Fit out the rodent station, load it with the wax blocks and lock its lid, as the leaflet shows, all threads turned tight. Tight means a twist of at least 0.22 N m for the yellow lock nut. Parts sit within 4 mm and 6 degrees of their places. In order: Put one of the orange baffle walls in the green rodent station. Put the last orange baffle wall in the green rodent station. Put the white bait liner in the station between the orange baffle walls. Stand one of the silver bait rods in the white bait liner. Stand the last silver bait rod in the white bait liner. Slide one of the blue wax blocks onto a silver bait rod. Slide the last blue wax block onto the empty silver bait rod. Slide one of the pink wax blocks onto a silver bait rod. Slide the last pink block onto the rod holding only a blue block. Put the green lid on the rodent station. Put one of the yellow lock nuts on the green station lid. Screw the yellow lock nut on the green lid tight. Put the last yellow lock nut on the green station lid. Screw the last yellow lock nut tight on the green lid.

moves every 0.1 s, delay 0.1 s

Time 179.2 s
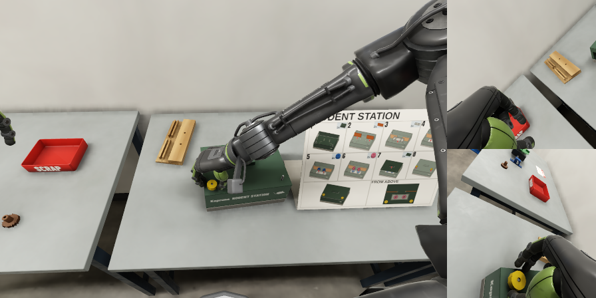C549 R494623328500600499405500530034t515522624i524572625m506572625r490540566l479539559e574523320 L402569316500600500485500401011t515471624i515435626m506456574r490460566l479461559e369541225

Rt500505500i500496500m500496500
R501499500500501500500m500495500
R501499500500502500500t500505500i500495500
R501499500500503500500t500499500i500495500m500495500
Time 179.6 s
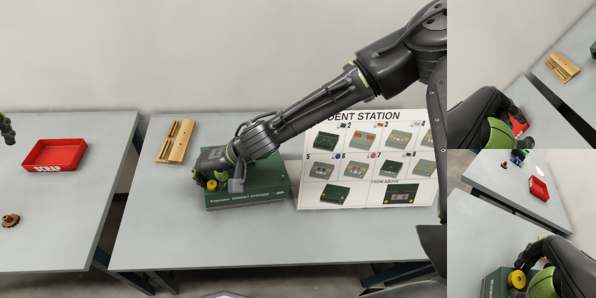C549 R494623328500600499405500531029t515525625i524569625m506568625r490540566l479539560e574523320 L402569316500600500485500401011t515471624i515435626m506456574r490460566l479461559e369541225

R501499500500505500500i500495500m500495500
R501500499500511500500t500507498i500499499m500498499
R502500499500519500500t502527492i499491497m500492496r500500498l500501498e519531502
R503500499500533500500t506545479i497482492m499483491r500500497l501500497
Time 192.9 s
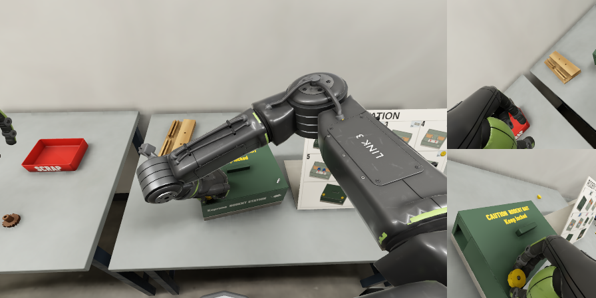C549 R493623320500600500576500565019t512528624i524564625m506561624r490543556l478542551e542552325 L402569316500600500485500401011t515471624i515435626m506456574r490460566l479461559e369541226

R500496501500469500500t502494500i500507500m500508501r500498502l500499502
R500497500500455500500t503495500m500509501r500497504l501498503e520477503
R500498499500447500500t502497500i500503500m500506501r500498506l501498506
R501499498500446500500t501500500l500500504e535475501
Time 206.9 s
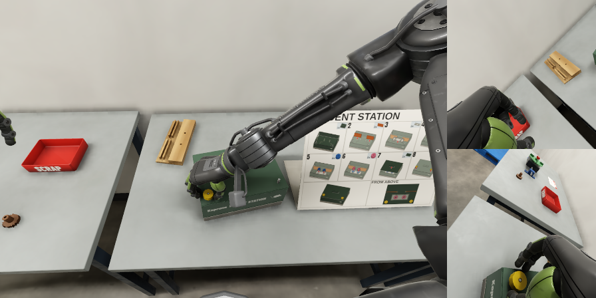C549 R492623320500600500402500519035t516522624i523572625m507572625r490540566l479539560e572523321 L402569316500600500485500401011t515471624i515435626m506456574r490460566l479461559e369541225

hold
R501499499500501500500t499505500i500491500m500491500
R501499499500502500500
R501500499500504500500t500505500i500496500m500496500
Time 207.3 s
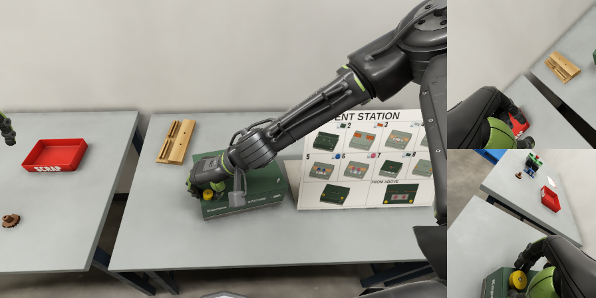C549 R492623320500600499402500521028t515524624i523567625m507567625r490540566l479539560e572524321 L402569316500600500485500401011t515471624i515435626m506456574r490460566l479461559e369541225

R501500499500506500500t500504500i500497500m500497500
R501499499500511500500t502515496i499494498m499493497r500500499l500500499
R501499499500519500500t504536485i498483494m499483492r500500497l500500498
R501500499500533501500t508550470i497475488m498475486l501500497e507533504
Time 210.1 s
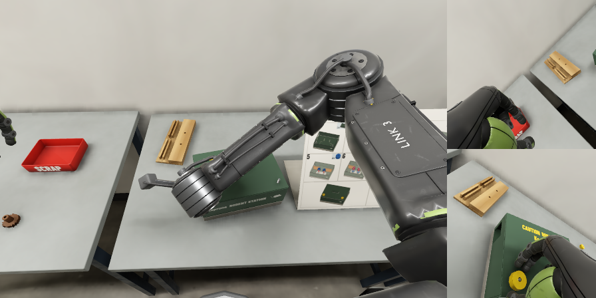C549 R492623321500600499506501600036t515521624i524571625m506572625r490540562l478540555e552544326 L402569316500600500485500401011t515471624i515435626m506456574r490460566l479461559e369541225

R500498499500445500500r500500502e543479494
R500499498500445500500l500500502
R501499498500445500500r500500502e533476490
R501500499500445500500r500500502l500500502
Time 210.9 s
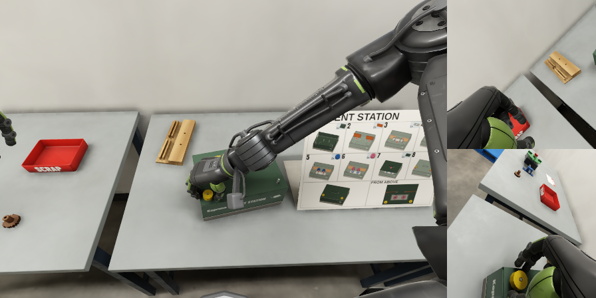C549 R491624320500600500402500520035t515522624i524572625m506571625r490540566l479540559e572524321 L402570316500600500485500401011t515471624i515435626m506456574r490460566l479461559e369541225

hold
R501499499500500500500
hold
R500499500500501500500t500505500i500491500m500495500
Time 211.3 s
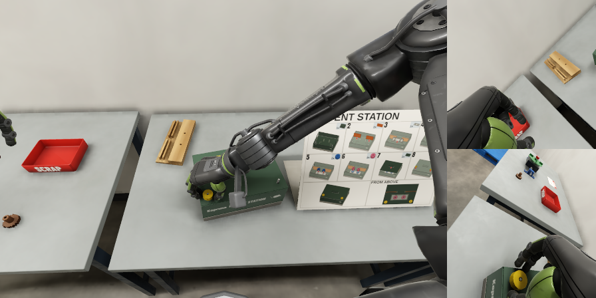C549 R491624320500600499402500520035t515522624i524572625m506571625r490540566l479539559e572524321 L402569316500600500485500401011t515471624i515435626m506456574r490460566l479461559e369541225

R501500500500502500500
R501500500500503500500i500496500m500495500
R501499499500503500500t500499500i500497500m500495500
R501499499500507500500t500508498i499496499m500497499
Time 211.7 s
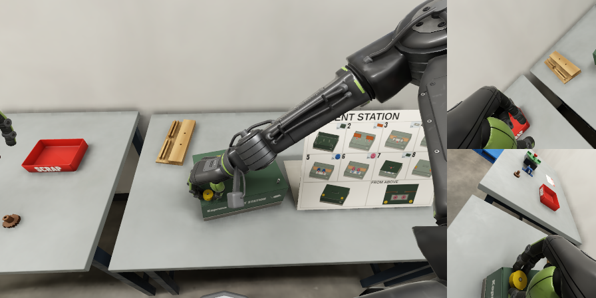C549 R491624320500600499403500523025t515525624i524564625m506566625r490540566l479539560e572524321 L402569316500600500485500401011t515471624i515435626m506456574r490460566l479461559e369541225

R501499499500514500500t503532488i498485495m500487494r500500498l500501498
R502500500500525500500t507549474i496475489m499478488r500500497l501500497
R501500500500539501500t508548472i496475488m499478488l501500497
R501499500500549501500t509547472i495475488r500500497l501500497e491535508
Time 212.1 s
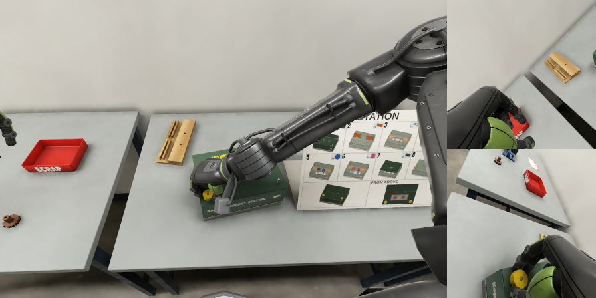C549 R492624320500600499413501549017t514530623i525561625m506562624r491540564l479539557e576531322 L402569316500600500485500401011t515471624i515435626m506456574r490460566l479461559e369541225

R501499501501554501500t508543477i495477490m500481490r500500497
R500499502501555500500t506536482i496481492m502484492l500500498e458525509
R500499501500555500500t505530487i495485494m501488495r499500497l500500498
R501499501501556500500t506524491i494490496m499491496l500500498e451523503
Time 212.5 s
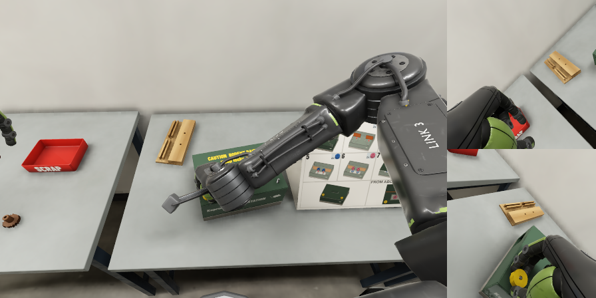C549 R491624320499600499472501596016t513530623i526560624m506562624r491540560l479539554e567544326 L402569316500600500485500401011t515471624i515435626m506456574r490460566l479461559e369541225

R502499501501555500500t506516495i496493497m500495498r500501497l500501498
R502499501500555500500t504510497i497495498m501498499l500501498e463524497
R503500500500555500500t504509498i498495499m501499500r500501498e464511496
R502499500500547500500t503514497i498492498m501496499r499501499l500501499e469494497
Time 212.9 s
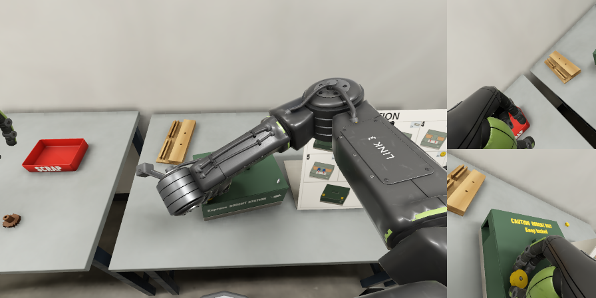C549 R492624321499600500551501586019t515528623i524562625m505562624r490541557l479540552e550555326 L402569316500600500485500401011t515471624i515435626m506456574r490460566l479461559e369541225

R502499500500526499500t503523493i497488496m500492497r499502499
R502499500500509500500t504527490i497486494m500490495l500501500
Rt504526491i497486495m500490496l500501500
R502499500500500500500t504524491i498487495m500491496
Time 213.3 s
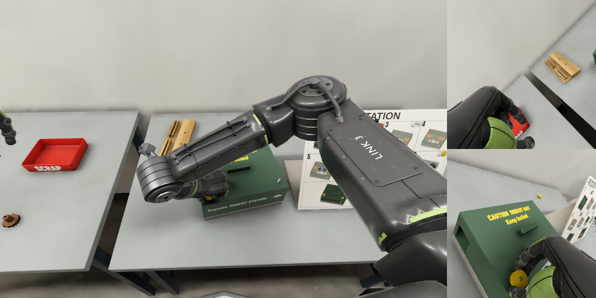C549 R492624321499600500576500564018t515529624i524562625m506562624r490542556l478541551e543554325 L402569316500600500485500401011t515471624i515435626m506456574r490460566l479461559e369541225

Rt502515496i499492498m500495498
R502499499500498500500t500503500i500499500m500499500
R502499500500494500500t500498500i499502500m500502500l500499500
R501497500500485500500t500496500i499504500m500504500
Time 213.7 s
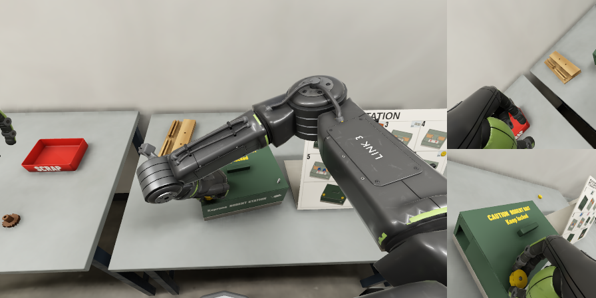C549 R492623321499600500575500566020t515528624i525562625m505563624r490543556l478542551e543554325 L402569316500600500485500401011t515471624i515435626m506456574r490460566l479461559e369541225

R501496500500473500500t499494500i499508500m500507500r500499501l500499501e508484502
R501497499500459499500t499495500i500508500m501507501r500500503l501499504e516477504
R500499499500449499500t500497500i500505500r500499504l501499503
R500499499500446500500r501497504l501499505e532477501
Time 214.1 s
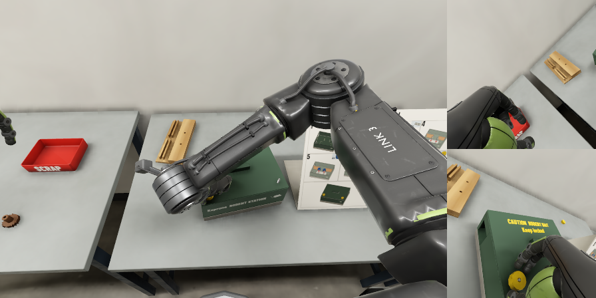C549 R492623321500600500537500593034t515522624i524570625m506570625r490542558l478540553e547548326 L402569316500600500485500401011t515471624i515435626m506456574r490460566l479461559e369541225

R501499499500445500500t500501500r500498506l501499504
R501499499500445500500l501499504e543478496
R501499499500445500500l500500502
R500499499500445500500r500500502l500500501e539477491
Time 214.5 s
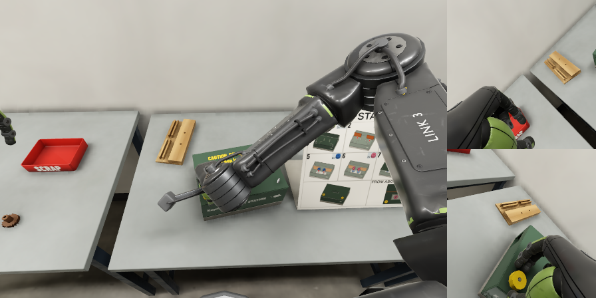C549 R492623320500600500458500591034t515522624i524571625m506571625r490540565l479539559e562538326 L402569316500600500485500401011t515471624i515435626m506456574r490460566l479461559e369541225

R500499499500446500500l500500501
R501500499499445500500
R501501500499454500500e496473494
R500499501500475501500
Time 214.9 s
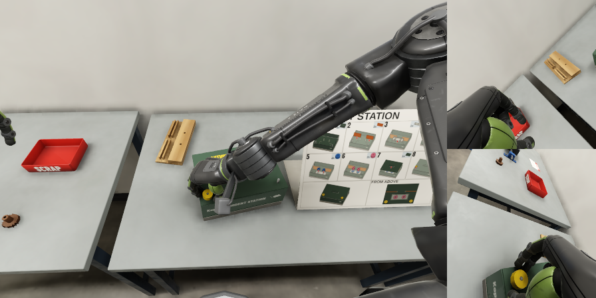C549 R492624320501600499406501533034t515522624i524571625m506571625r490540566l478539560e573527322 L402569316500600500485500401011t515471624i515435626m506456574r490460566l479461559e369541225

R500499501
hold
hold
R501499500500500500500
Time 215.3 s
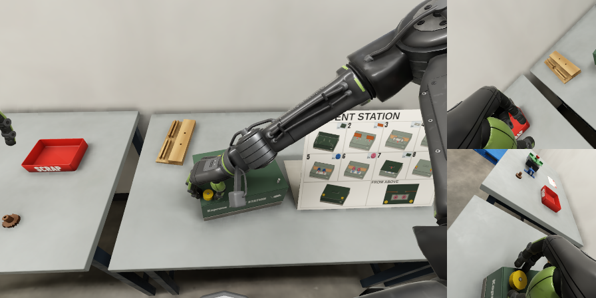C549 R492624320500600499402500520034t515522624i524571625m506571625r490540566l478539560e572524321 L402569316500600500485500401011t515471624i515435626m506456574r490460566l479461559e369541225

Rt500503500i500497500m500497500
R501499500500501500500t500505500i500496500m500495500
R501499499500502500500i500496500m500495500
R501499499500503500500t500504500i500496500m500495500
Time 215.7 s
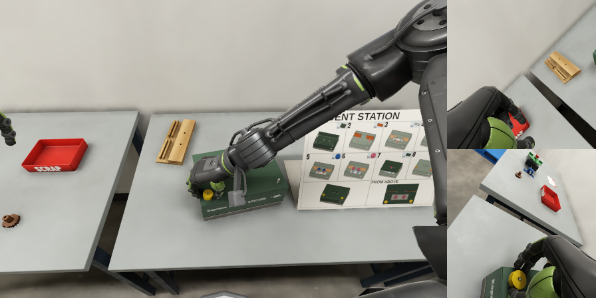C549 R492624320500600499402500521028t515525624i524568625m506568625r490540566l478539560e572524321 L402569316500600500485500401011t515471624i515435626m506456574r490460566l479461559e369541225

R501499499500504500500t500499500i500496500m500496500
R501499500500510501500t501503500i500499500m500499500
R501500500500518501500t502520494i499493497m500493496r500501498l500500498
R501500499500531500500t504537485i498485494m499485492r500500497l501500497e508532504
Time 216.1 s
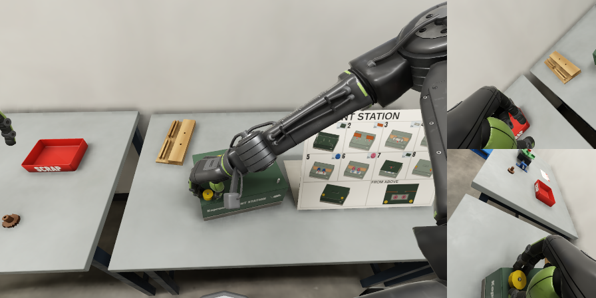C549 R492624321500600499405500532023t515526625i524565625m506564625r490540566l478539560e575527321 L402569316500600500485500401011t515471624i515435626m506456574r490460566l479461559e369541225

R501500499500543500500t507544477i497481492m499482490r500500497
R500499499500551501500t508542478i497480492m499482491r500500497l501501497e481531509
R499499500501554501500t509542478i497479492m499481491r500500497
R499499500501555500500t509540480r500500497l501500498e455524509
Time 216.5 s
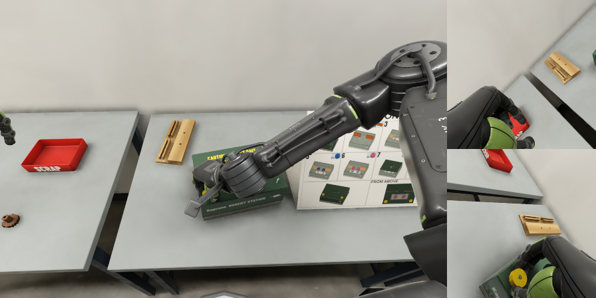C549 R492624320499600499443501582017t512531623i524563624m507562623r490540562l479540556e574540324 L401569316500600500485500401011t515471624i515435626m506456574r490460566l479461559e368541225

R500499500501556500500t509537483i497483494m499484493r500500497l500500498
R500499500501556500500t509531487i497487495m499488495l500500498e452524502
R500499500501556500500t509524492i497491497m499491497r500501497l500500498
R501499500501555500500t508517495i498494498m499494498l500501498e462522496
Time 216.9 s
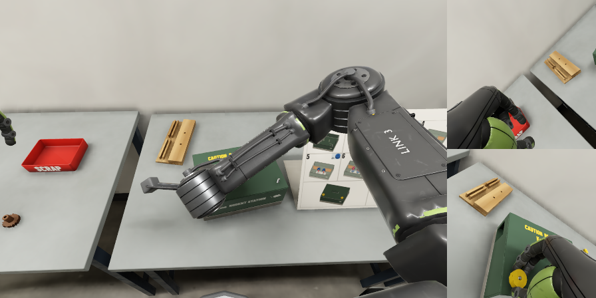C549 R492624321499600500520501598017t511530624i524562624m506562624r490540559l479540553e556551326 L402569316500600500485500401011t515471624i515435626m506456574r490460566l479461559e369541225

R501500500500555500500t508513497i499496499m500496499e464503496
R501499501500539500500t506512497m500497499r500501499e473492497
R501499501501518500500t505514496i499494498m500496498l500501499
Rt505520494i499491497m500493497r499501499
